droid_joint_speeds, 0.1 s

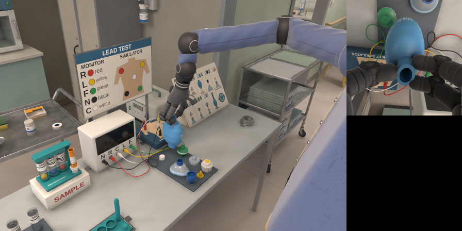R joints 88 39 -93 108 -80 -15 61, 777 -153 231, 22 4 -97, -13 99 1, 14, tips 0 -19 158, 15 19 160, -15 17 159. Torso joints 811. Base. Camera 31 584 862, 61 -61 -50, -69 -72 2

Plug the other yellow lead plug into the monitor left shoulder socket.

[-0.12, -0.04, -0.03, -0.06, 0.09, -0.11, -0.04, 1.00, 0.000, 0.000, 0.000, 0.000, 0.000, 0.000, 0.000, 0.000, 0.000, 0.001, 0.000, 0.000, 0.00]
